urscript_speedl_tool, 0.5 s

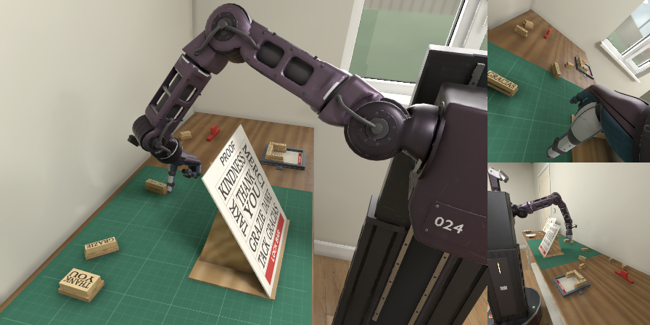R -129 455 700, 1 100 1, 61 -1 80, 55, tips 13 -7 104, 13 86 105, 5 37 62, -8 34 56, -18 33 50. Base. Camera 1363, 3 48 88, 100 -7 0

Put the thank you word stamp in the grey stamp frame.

speedl(in_tool([-0.001, -0.220, 0.022, 0.01, -0.01, -1.39]), a=5)
rq_move(80)
set_thumb([0.000, 0.000, 0.000])
set_index([0.000, 0.000, 0.000])
set_middle([0.000, 0.000, 0.000])
set_ring([0.000, 0.000, 0.000])
set_little([0.000, 0.000, 0.000])
set_base([0.000, 0.000, 0.000])
